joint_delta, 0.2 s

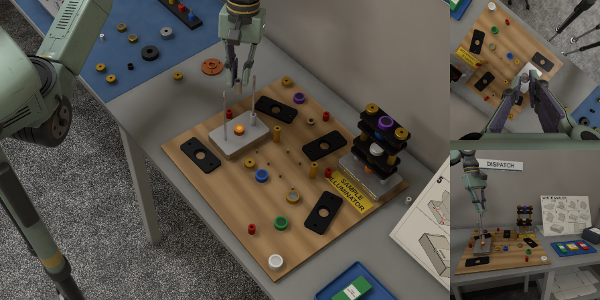R joints -33 108 67 100 53 102 66, 598 -199 1050, -20 -15 -97, -58 82 -1, 15. Torso joints 617. Base. Camera 35 -824 1909, 38 46 -80, 76 -65 -1

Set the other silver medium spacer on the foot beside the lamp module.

R462491482535485509497485 B500500500
